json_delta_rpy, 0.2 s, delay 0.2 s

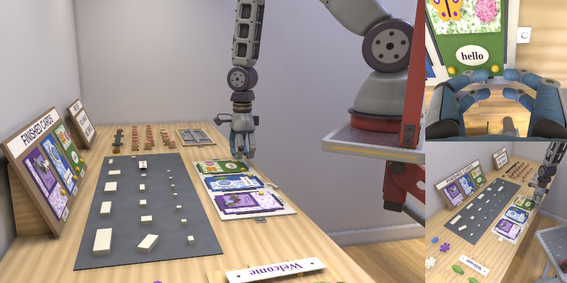R 640 11 15, -1 0 -100, 67 -74 0, 21, tips 18 -18 130, 18 19 131, -18 18 131, -18 -18 131. Base. Camera 142 1018 351, 50 -83 -24, -86 -52 0

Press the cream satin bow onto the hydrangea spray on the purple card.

{"arm": {"position": {"x": -2.5, "y": 0.1, "z": 15.0}}}
